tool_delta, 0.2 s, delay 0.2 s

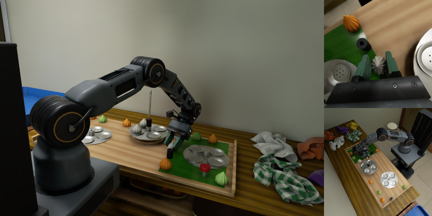R 69 424 832, -44 71 -55, -77 1 64, 36. Base. Camera 466, 2 30 95, 100 -7 0

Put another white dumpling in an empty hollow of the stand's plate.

R517500484500500500499 B500500500
